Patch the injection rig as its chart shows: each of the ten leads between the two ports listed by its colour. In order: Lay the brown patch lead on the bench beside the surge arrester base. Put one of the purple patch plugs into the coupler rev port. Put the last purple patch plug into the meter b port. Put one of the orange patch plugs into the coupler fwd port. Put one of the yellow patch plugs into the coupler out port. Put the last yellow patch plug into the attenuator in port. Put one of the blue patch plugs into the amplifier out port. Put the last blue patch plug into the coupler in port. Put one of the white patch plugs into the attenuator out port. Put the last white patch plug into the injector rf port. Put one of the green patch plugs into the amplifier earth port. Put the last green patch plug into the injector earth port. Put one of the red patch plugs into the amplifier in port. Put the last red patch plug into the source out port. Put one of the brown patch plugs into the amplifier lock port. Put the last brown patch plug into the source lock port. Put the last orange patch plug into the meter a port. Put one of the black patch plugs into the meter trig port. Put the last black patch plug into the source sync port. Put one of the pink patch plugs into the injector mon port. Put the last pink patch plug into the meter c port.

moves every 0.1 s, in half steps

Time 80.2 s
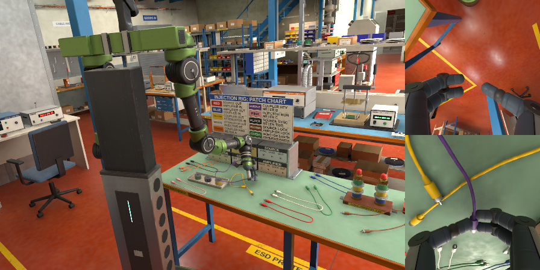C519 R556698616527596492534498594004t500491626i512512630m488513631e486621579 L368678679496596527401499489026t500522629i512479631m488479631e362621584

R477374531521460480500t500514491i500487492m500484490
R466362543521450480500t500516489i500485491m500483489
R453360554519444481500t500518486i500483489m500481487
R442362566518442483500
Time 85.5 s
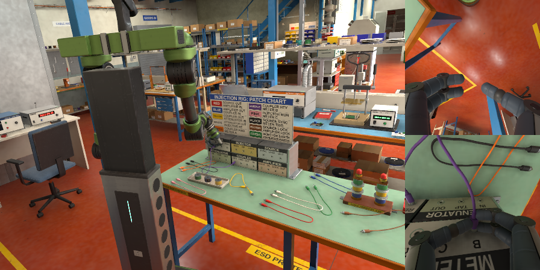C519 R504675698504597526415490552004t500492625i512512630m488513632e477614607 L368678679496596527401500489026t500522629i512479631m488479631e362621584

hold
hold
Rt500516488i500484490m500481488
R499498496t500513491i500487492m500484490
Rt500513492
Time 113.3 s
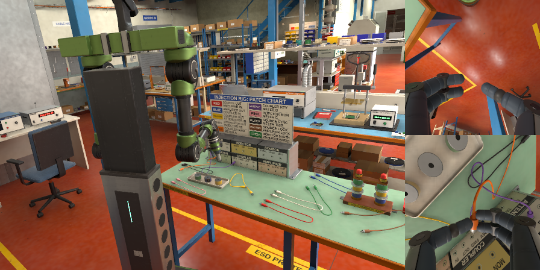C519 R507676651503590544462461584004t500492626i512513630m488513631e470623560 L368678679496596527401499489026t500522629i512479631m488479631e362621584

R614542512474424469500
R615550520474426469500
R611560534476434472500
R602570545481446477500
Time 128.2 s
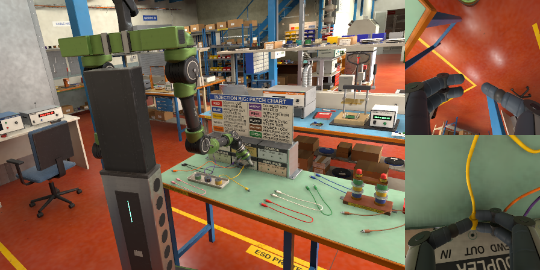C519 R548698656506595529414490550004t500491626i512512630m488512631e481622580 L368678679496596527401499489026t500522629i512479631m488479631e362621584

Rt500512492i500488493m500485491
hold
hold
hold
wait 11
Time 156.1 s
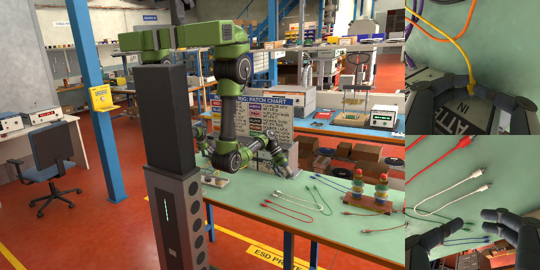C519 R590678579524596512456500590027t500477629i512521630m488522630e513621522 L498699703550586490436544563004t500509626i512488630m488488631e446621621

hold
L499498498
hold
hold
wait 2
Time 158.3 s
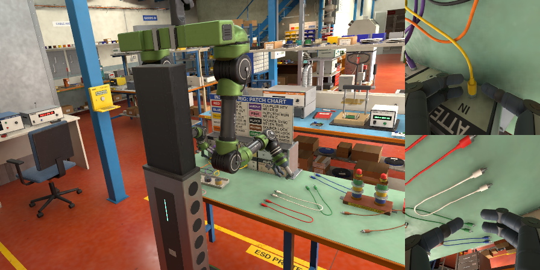C519 R590678579524596512456500590027t500477629i512521630m488522630e512621522 L497699702550586490436544563027t500522630i512478631m488478631e446621621

R502494490 L494488499
R508488481 L487478500
R517476466 L469468497
R524464450 L448458490
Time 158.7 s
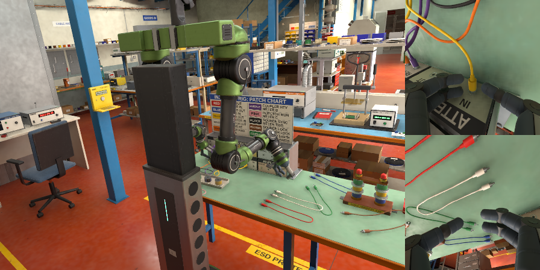C519 R591676577524596512456499590027t500477629i512521630m488522630e511621522 L496696703550586490436544563027t500522630i512478631m488478631e445622619

R535450431 L418452484502498503500
R541438413 L393450481505492506500
R550426399 L368454483506486511500
R553420391 L352460488507480515500
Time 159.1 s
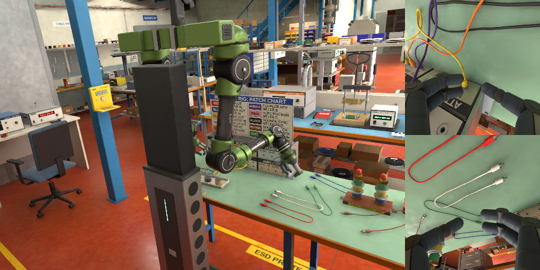C519 R598667564524596513456499590027t500477629i512521630m488522630e506620524 L480688700548588494433541562027t500522630i512478631m488478631e440623611

R553422391 L343466493511474520500
R550426396 L339472498510470522500
R541438411 L338476499513468526500
R534448427498500497500 L339478501513468526500
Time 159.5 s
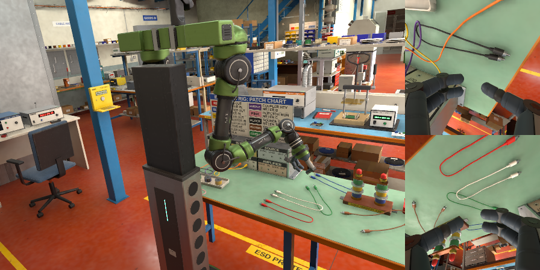C519 R606655548524596513456499590027t500477629i512521630m488522630e505620530 L455683700538592506420529553027t500522630i512478631m488479631e438623602

R524462447 L338480502514466527500
R515474465 L340482502514466527500
R508486481 L346482503513468526500
R502494490 L357484504512470524500
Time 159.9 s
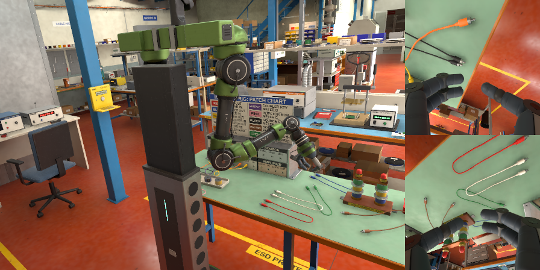C519 R609650541525596512456500590027t500477629i512521630m488522630e507621533 L429680701522596518409514538027t500522630i512478631m488479631e439623598

L377486503510474522500
L400488503509478518500
L427490502507484515500
L449494500505488509500
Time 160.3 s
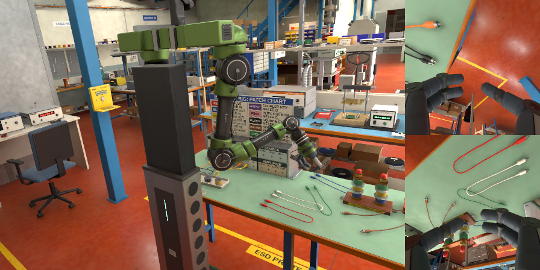C519 R609650540525596512456500590027t500477629i512521630m488522630e507621533 L410678701510596525404503527027t500522630i512478631m488479631e440623598

L472496500
hold
hold
hold
hold
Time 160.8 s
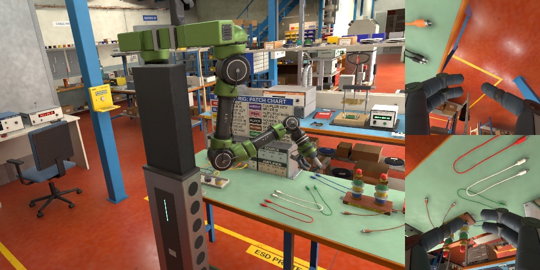C519 R609650540525596512456500590027t500477629i512521630m488522630e507621533 L407678702507596527403500524027t500522630i512478631m488479631e440623599

B500501505
B500502519
B500504537
B499506553
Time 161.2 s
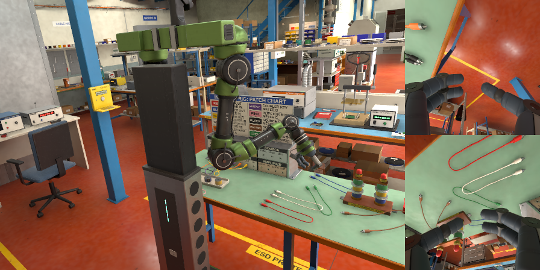C519 R610650548524596514451500587027t500477629i512521630m488522630e507621536 L399678699505596527402500519027t500522630i512478631m488479631e437623598

B499508563
B499509568
B499508565
R499498498 B499507556
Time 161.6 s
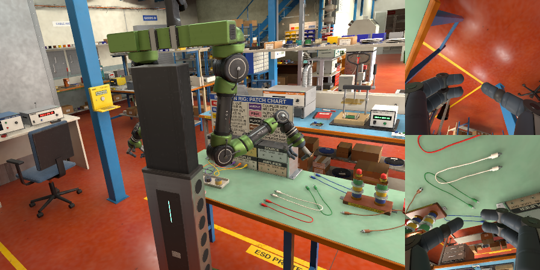C519 R605650576521596517436500577027t500477629i512521630m488522630e507621545 L371678685500596527400500500027t500522630i512478631m488479631e427623593

B500505542
B500502525
hold
hold
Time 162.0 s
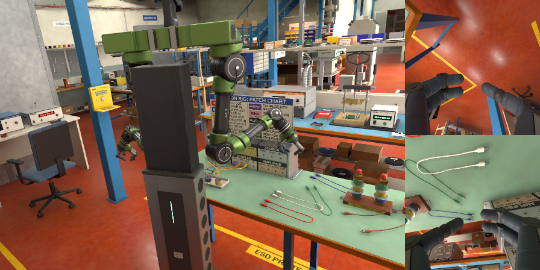C519 R602650588520596519430500571027t500477629i512521630m488522630e507621549 L359678677498596527400501492027t500522630i512478631m488479631e423623590

hold
hold
hold
hold
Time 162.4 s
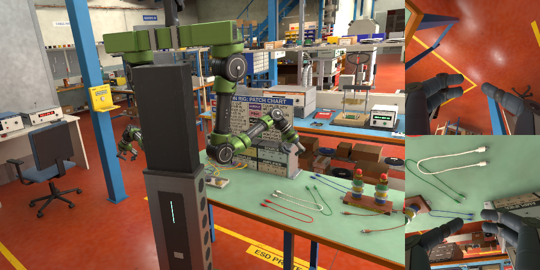C519 R603650587520596519430500571027t500477629i512521630m488522630e507621548 L360678677498596527400500492027t500522630i512478631m488479631e423623590

R500500500502506499500
R503504501506512500500
R508508504511524500500
R510512505517534500500
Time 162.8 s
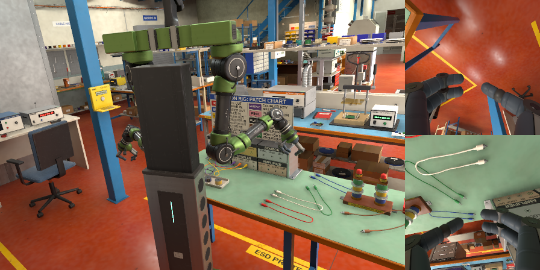C519 R603651588521596521434498575027t500477629i512521630m488522630e508621549 L360678677498596527400500492027t500522630i512478631m488479631e423623590

R513514506522548501500
R515518507525558499500
R519520510529568498500
R521522511531574497500
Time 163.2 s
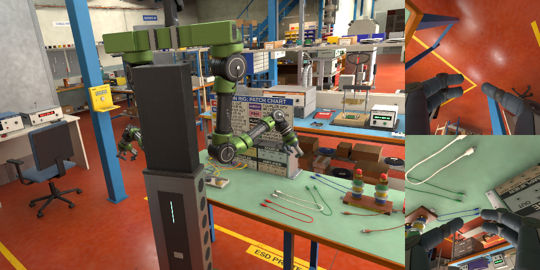C519 R605653589529592526459488590027t500477629i512521630m488522630e510622550 L360678677498596527400500492027t500522630i512478631m488479631e423623590

R525524514533578498500
R525526514533578498500
R523526517533578498500
R523524517533578498500
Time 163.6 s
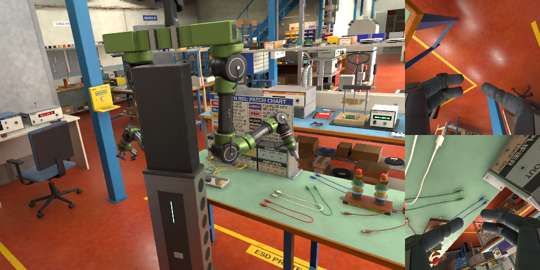C519 R610657592542587527500470595027t500477629i512521630m488522630e513622552 L360678677498596527400500492027t500522630i512478631m488479631e423623590

R523524517533580498500
R523522517533580498500
R523522517532580499500
R523520517532580501500
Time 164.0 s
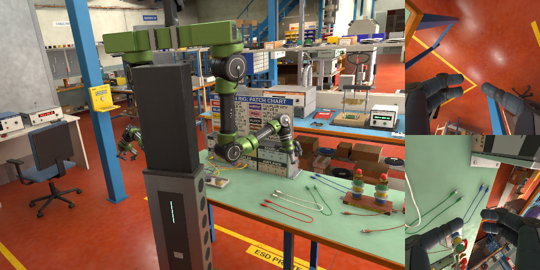C519 R614661595554582521540453579027t500477629i512521630m488522630e518623554 L360678677498596527400500492027t500522630i512478631m488479631e423623590

R523520517530580501500
R523518517530580501500
R523516517529580502500
R524514519529582504500
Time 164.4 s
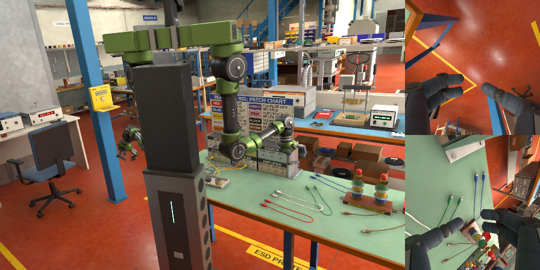C519 R618664598560579509569443545027t500477629i512521630m488522630e523623557 L360678677498596527400500492027t500522630i512478631m488479631e423623590

R524512519527582505500
R524510519528582507500
R522508519526580507500
R524506519527582509500
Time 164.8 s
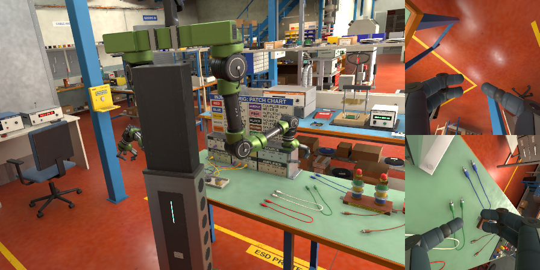C519 R622666601558581493581442501027t500477629i512521630m488522630e530623562 L360678677498596527400500492027t500522630i512478631m488479631e423623590

R522504519526582512500
R522504519526582512500
R523502521526580512500
R523502521526580512500
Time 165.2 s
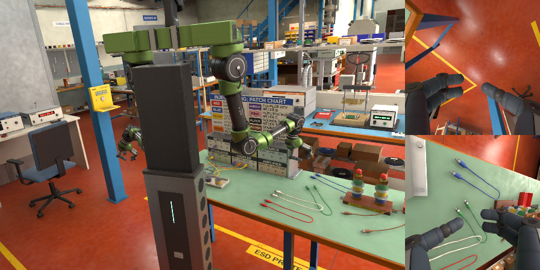C519 R626667605547586480574450456027t500477629i512521630m488522630e538621566 L360678677498596527400500492027t500522630i512478631m488479631e423623590

R524502519524580512500
R524502519525582514500
R524502519525582514500
R524502519526582514500
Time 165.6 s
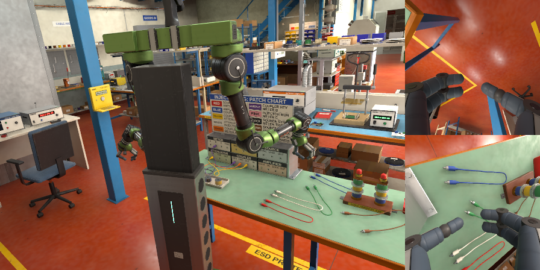C519 R629668608530592475549463421027t500477629i512521630m488522630e545620569 L360678677498596527400500492027t500522630i512478631m488479631e423623590

R522504518526580514500
R523504517526580514500
R522506518525580514500
R523506517525580514500
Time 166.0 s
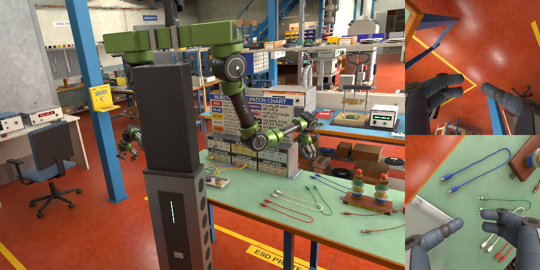C519 R633669611511597479510478403027t500477629i512521630m488522630e550618570 L360678677498596527400500492027t500522630i512478631m488479631e423623590

R523508517525580516500
R523512517527580516500
R525516516527580516500
R523524515527580516500
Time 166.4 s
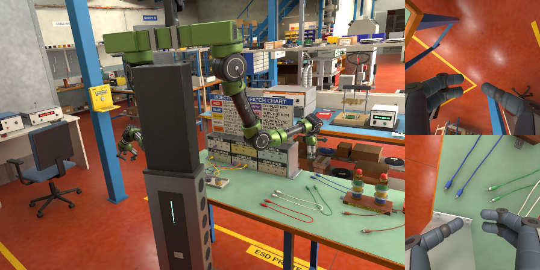C519 R637671615495600492467491406027t500477629i512521630m488522630e554617570 L360678677498596527400500492027t500522630i512478631m488479631e423623590

R523534515527580516500
R522546513527578516500
R521566511527574516500
R521582509525566514500
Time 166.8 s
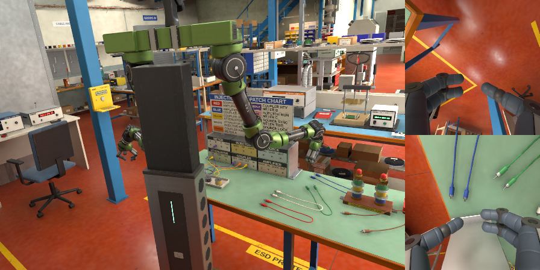C519 R640678618486598511430498428027t500477629i512521630m488522630e555617569 L360678677498596527400500492027t500522630i512478631m488479631e423623590

R515590507519548510500
R508588505513528506500
R503572501
R499554498502506499500
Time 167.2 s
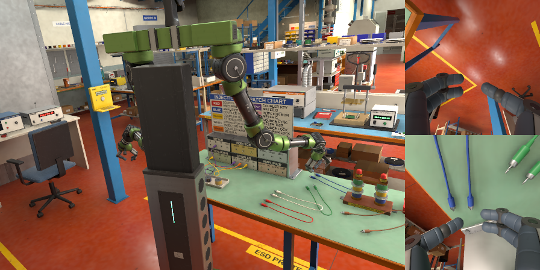C519 R643693619484596523417500445027t500477629i512521630m488522630e558615569 L360678677498596527400500492027t500522630i512478631m488479631e423623590

R499530498499502498500
hold
hold
hold
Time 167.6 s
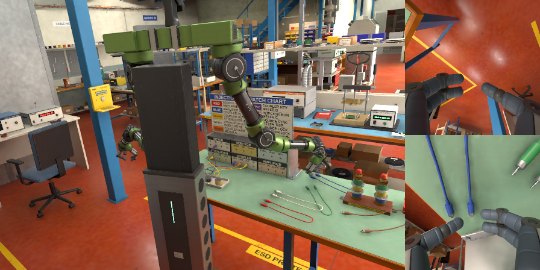C519 R643697619485596523416500446027t500477629i512521630m488522630e559615570 L360678677498596527400500492027t500522630i512478631m488479631e423623590

hold
R499510498500502500500
R499522498500504500500
R501536497500506500500
R501542497500506500500
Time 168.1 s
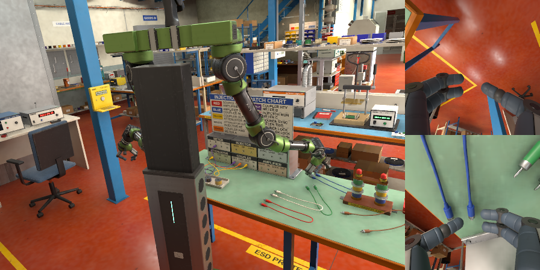C519 R643700619485596523415500447027t500477629i512521630m488522630e560614570 L360678677498596527400500492027t500522630i512478631m488479631e423623590

R502538499
R500528500
R499516498
hold
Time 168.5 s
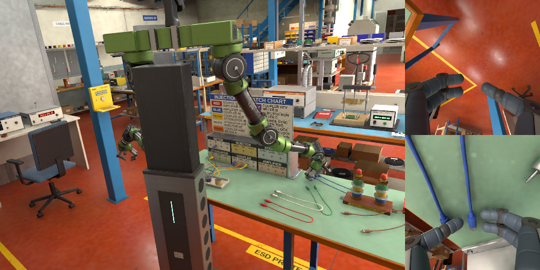C519 R643705619485596524414500448027t500477629i512521629m488522630e563613571 L360678677498596527400500492027t500522630i512478631m488479631e423623590

hold
hold
Ri500501502
hold
Rt500505500i500497501m500495500
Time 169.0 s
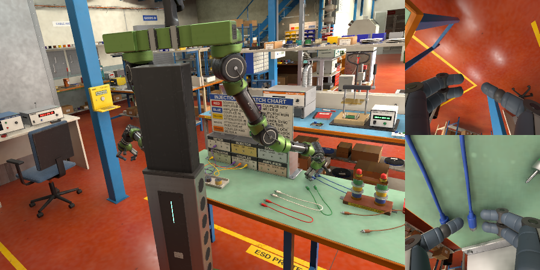C519 R643705619486596523414500449027t500478629i512521629m488522630e563613571 L360678677498596527400500492027t500522630i512478631m488479631e423623590

Ri500496501
Rt500505500
Rt500505500i500496501m500495500
Rt500505500i500497501m500495500
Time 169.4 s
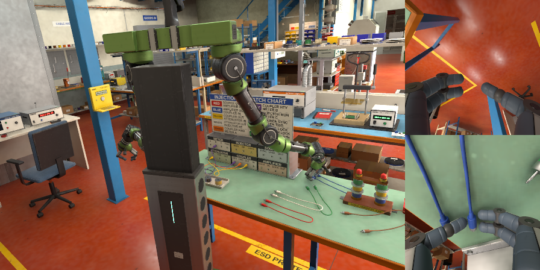C519 R643705619486596523414500449015t500484629i512516629m488516630e563613571 L360678677498596527400500492027t500522630i512478631m488479631e423623590

R497502499i500497501
Rt500504500i500497501m500495500
Rt500504500i500497501m500495500
Rt500499500i500497501m500501500
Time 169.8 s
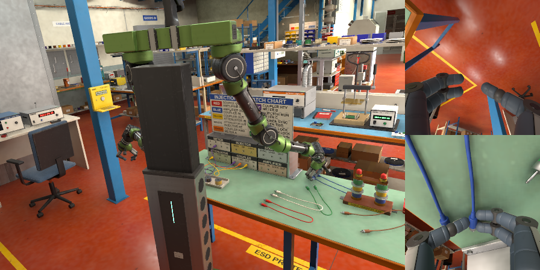C519 R643705619486596523414500449008t500488629i512513629m488512631e563613571 L360678677498596527400500492027t500522630i512478631m488479631e423623590

Rt500500501i500501501m500499500
Rt500508495i500495498m500493496
Rt500517488i500489495m500486492
Rt500522481i500484491m500482488
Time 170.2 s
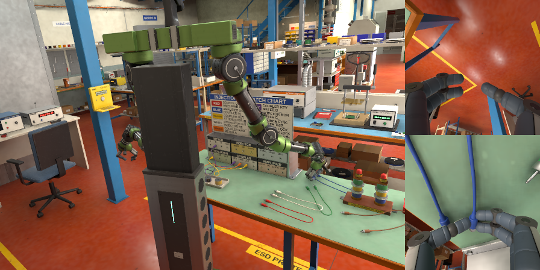C519 R643705619486596523414500449005t500491627i512513629m488512631e563613571 L360678677498596527400500492027t500522630i512478631m488479631e423623590

Rt500519484m500481488
Rt500517487m500481488
R497502499502502499500
hold
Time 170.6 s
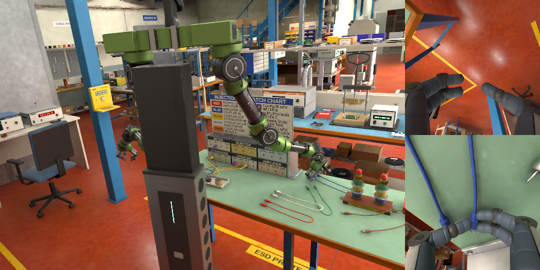C519 R643705619486596523414500449004t500492625i512513629m488512631e563613571 L360678677498596527400500492027t500522630i512478631m488479631e423623590

hold
hold
hold
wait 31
R497486499
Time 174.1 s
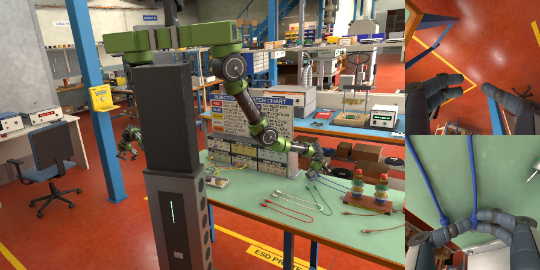C519 R643705619486596524414500449004t500492625i512513629m488512631e563613571 L360678677498596527400500492027t500522630i512478631m488479631e423623590

R497468499500498500500
R493440494497494499500t500516488i500485491m500482489
R485416482495488498500t500513492i500488493m500485491
R470398464490474495500t500512493i500489494m500486492
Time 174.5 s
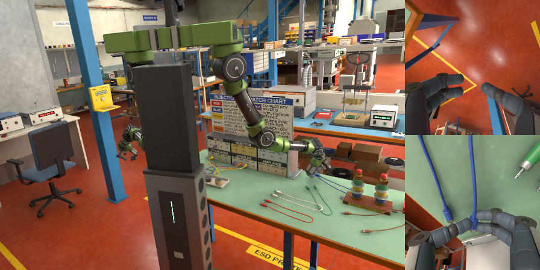C519 R643698618486597522415500447004t500491625i512513630m488512631e558615570 L360678677498596527400500492027t500522630i512478631m488479631e423623590

R454394447484456491500t500513492i500488493m500485491
R440408431479436489500t500515490i500486492m500484490
R429428418475422486500t500517488i500484491m500482489
R422450405474414486500t500517487i500484490m500481488
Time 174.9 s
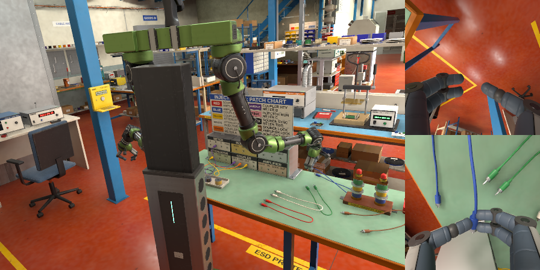C519 R634683608488599508434498425004t500492626i512513630m488512631e548619565 L360678677498596527400500492027t500522630i512478631m488479631e423623590

R417466398474410486500
R418480394476408488500t500517487i500483490
R416490395476406488500
R418496394476406488500
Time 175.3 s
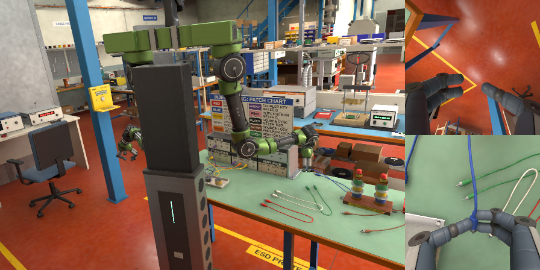C519 R621678591497599490478489403004t500492626i512513630m488512631e535622560 L360678677498596527400500492027t500522630i512478631m488479631e423623590

R416502395476406488500
R415506393479408489500
R415508393479408489500
R417508392479408491500
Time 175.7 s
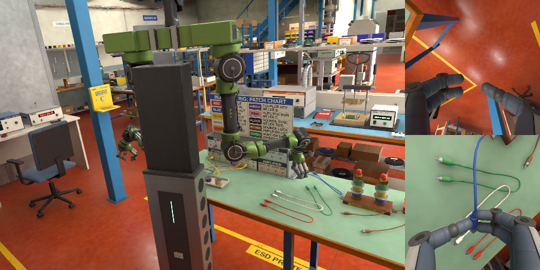C519 R608679574513597480528477407004t500492626i512513630m488512631e521623557 L360678677498596527400500492027t500522630i512478631m488479631e423623590

R418508394478406491500
R419510398478406493500
R421510402479406495500
R423510407480406497500
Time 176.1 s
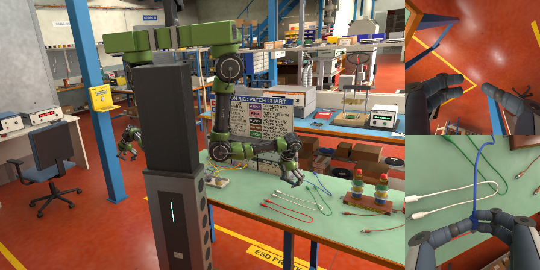C519 R596680557529594480568465436004t500492626i512513630m488512631e506621558 L360678677498596527400500492027t500522630i512478631m488479631e423623590

R427508414480406499500
R433508424482406503500
R442508436482406504500
R455508459484406508500
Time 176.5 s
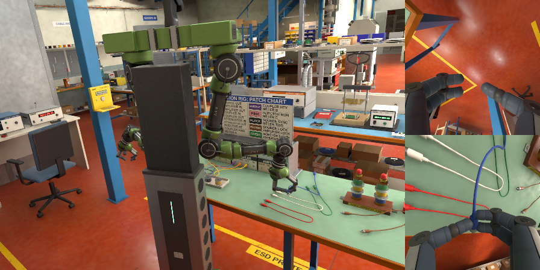C519 R585681545538592489590460482004t500492626i512513630m488512631e495618563 L359678677498596527400500492027t500522630i512478631m488479631e423623590

R470504481485406510500
R486498509486404509500
R501494532491404510500
R511492552493406509500
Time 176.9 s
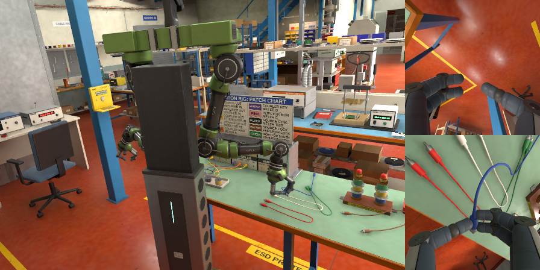C519 R582681545536593502587465534004t500492626i512513630m488512631e492617562 L359678677498596527400500492027t500522630i512478631m488479631e423623590

R519492563493406509500t500515490i500486492m500483490
R523494573492406507500t500512493i500489493m500486492
R524494581494406507500
R521494586494406507500
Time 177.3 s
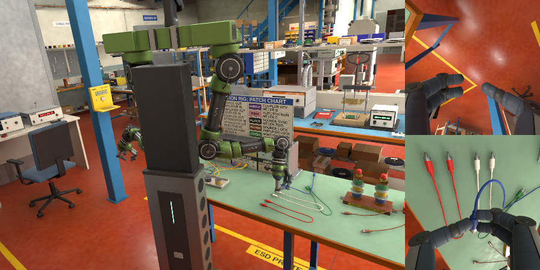C519 R585680556527595515559471575004t500491626i512513630m488512631e494618556 L359678677498596527400500492027t500522630i512478631m488479631e423623590

R521494590493406505500
R518496594492406501500
R515496597493406498500
R508500597494406496500
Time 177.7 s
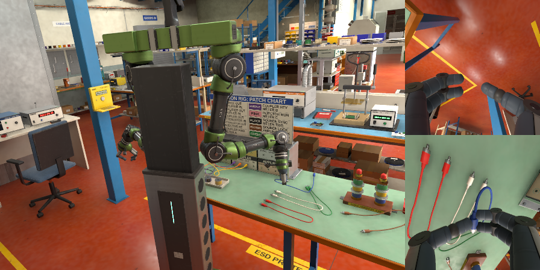C519 R588679572515596522513476596004t500491626i512513630m488512631e500620550 L360678677498596527400500492027t500522630i512478631m488479631e423623590

R503502599495406493500
R499506601496406489500
R497510601497406486500t500514490i500487492m500484490
R499520605498406484500t500516488i500485490m500482489
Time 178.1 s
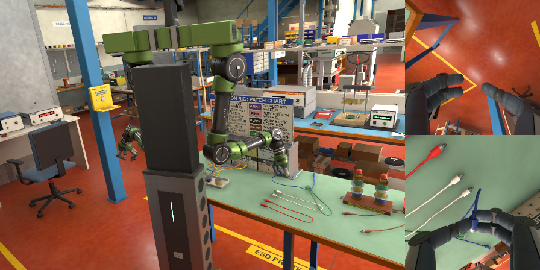C519 R588680588507597524460480590004t500491626i512513630m488512631e504620545 L360678677498596527400500492027t500522630i512478631m488479631e423623590

R500530609497410482500t500518486i500483489m500481487
R510546612497418482500
R520560612498430484500m500481488
R531570600500450489500
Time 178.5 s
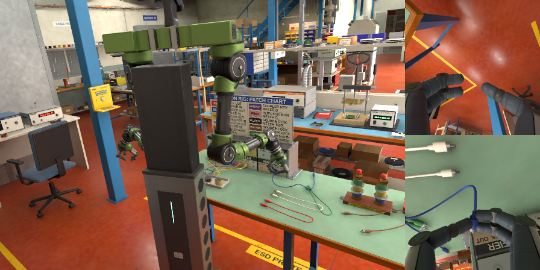C519 R589686606504597524422488561004t500492626i512513630m488512631e510621545 L359678677498596527400500492027t500522630i512478631m488479631e423623590

R536572585502470493500
R533562560503486497500
R528546541
R518526521
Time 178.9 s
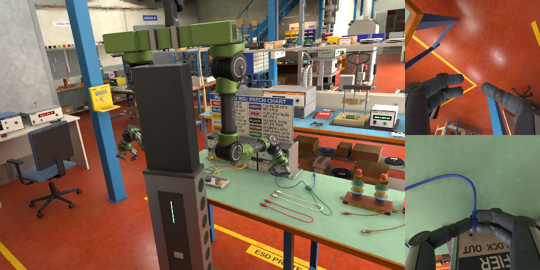C519 R594697619503597525414490550004t500492626i512513630m488512631e519623553 L360678677498596527400500492027t500522630i512478631m488479631e423623590

Rt500517488i500484490m500482489
Rt500514491i500487492m500484491
Rt500512492i500488493m500486491
hold
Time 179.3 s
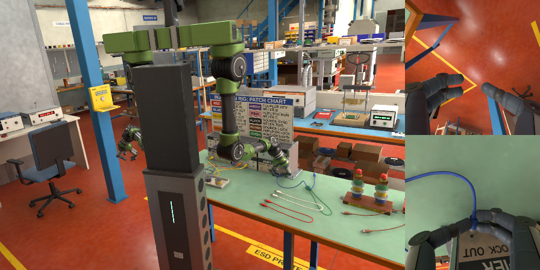C519 R595699620503597526414490550004t500492626i512513630m488512631e520623554 L360678677498596527400500492027t500522630i512478631m488479631e423623590

hold
R503500501
R503500503498498501500
R507498506
